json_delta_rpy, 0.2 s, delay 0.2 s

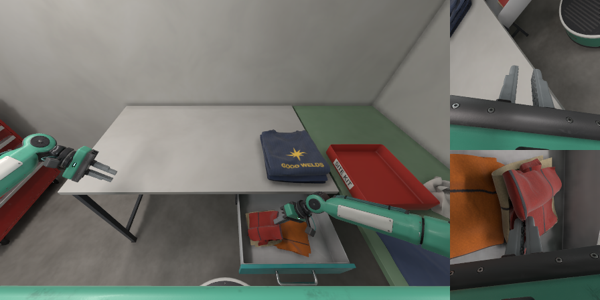R 430 -235 717, -2 55 -83, -4 83 55, 4. L 497 421 972, -4 -77 -64, -55 55 -63, 20. Base. Head 0 45. Camera 135 1 1469, 71 0 -71, 0 -100 0

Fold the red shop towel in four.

{"right": {"position": {"x": -0.2, "y": -2.5, "z": -2.4}, "rotation": {"roll": 0.6, "pitch": 0.0, "yaw": -0.1}, "grip": 0.06}}
